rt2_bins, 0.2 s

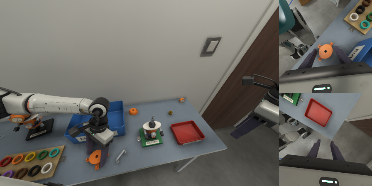R 421 -320 178, 0 0 -100, 71 -70 0, 45. L 241 245 33, -39 13 -91, 31 95 0, 79. Base. Head 13 40. Camera 153 19 529, 75 17 -64, 23 -97 0

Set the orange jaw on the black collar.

0 128 128 128 128 128 128 166 128 128 128 128 128 128 159 128 128 128 128 128
